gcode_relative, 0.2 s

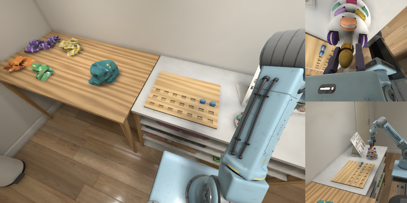R 492 -230 183, -1 -1 -100, -67 -74 1, 38. Base. Camera 8 210 712, 54 20 -82, 34 -94 0

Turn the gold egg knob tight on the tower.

G91 G1 X6.4 Y-3.4 Z0.3 A0.4 B0.1 C22.5 S37.5
